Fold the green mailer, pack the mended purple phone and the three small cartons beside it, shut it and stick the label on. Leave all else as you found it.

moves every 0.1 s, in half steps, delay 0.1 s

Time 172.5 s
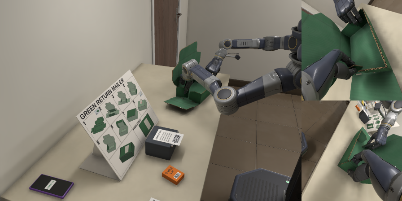C531 R590670600487599509442500418003t517539622i523558623m507557622r490540560l479541554e685621630 L545669566477597508471501404000t517461624i524449626m507450625r490457556l478458551e573626466

Rl500500498
Rm497486494r500501498l500500498
R500500496l500501498 L502508497
R500502496r499501498 L503516495498500499500
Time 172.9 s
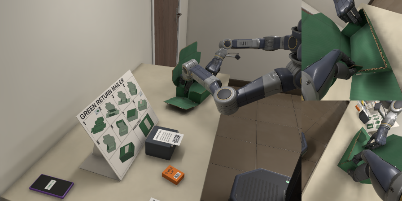C531 R590670600487599509442500418003t516539622i522557624m505557623r491541558l479541552e685621630 L545669566477597508471501404000t517461624i524449626m507450625r490457556l478458551e573626466

R498506496t504531483r499501499l500501499 L503516495
R498512496
R498518496m501487493r500502499 L502516497
R499524497t504530484
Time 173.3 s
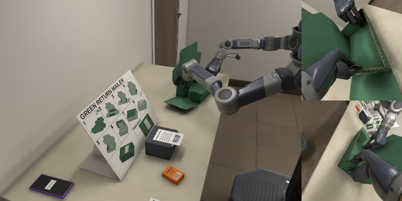C531 R590670599486599509442499418003t516539622i522557624m505557623r490542557l478542551e685621630 L545670566476597508471501404000t517461624i524449626m507449625r490457556l478458551e573626466

R499528497t503528486i499489495m500489494
R499534497t503526488i499490496m499490496
R499538497t502523490i500492497m499492497
R499542497t502522490m499493497
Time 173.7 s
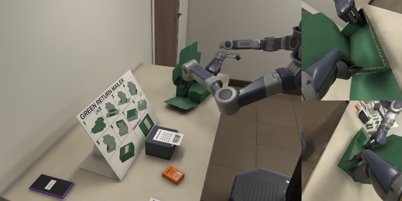C531 R590671599485599509442499419003t516538622i522556623m506556622r490543556l478542551e685622630 L545670566476597508471501404000t516461624i524450626m507449625r490457556l478458551e573626467

Rt502522491i499493498
R501540498t503523490
Rt503526488i499491497m500492497
hold
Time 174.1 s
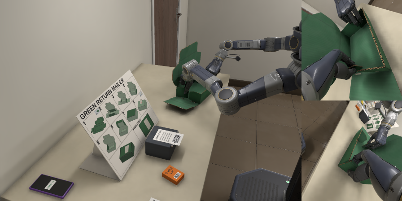C531 R590671599485598509442499419004t516537622i522556623m506556622r490544555l478542551e685623630 L545670566476597508471501404000t516461624i524450626m507449625r490457556l478458551e573626467

hold
R501520498t502518493i499494498m500495498
R501498498t500504499i499499500m500499500
R501460498t500499500i499501500m500501500e495472509
